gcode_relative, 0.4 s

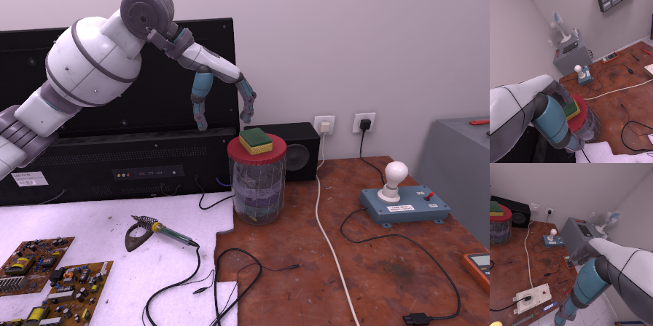R 603 -285 1222, 0 0 -100, 100 0 0, 119, tips 21 -14 152, 30 130 154, 6 130 155. L 754 212 1115, 0 0 -100, -88 48 0, 84, tips 21 -6 154, 30 -110 154, 6 -110 155. Camera 378 -208 1340, 61 59 -53, 67 -74 -5

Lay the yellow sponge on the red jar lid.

M2
